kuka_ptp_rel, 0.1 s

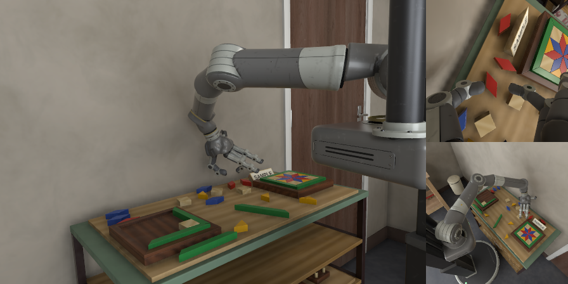R joints -49 82 -63 70 23 71 119, 722 80 872, 6 -46 -89, -79 -57 24, 45, tips 0 -36 158, 30 125 157, 0 33 160, -30 124 157. Torso joints 829. Base. Camera -400 635 1182, 91 -39 -14, -40 -92 -5

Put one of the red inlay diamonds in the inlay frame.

PTP_REL {A1 0.10, A2 0.31, A3 0.13, A4 -0.20, A5 0.18, A6 -0.18, A7 0.19}
GRIP(43.3)
SET_thumb({thumb_x 0.0, thumb_y 1.3, thumb_z 0.0})
SET_middle({middle_x 0.0, middle_y -2.6, middle_z 0.0})
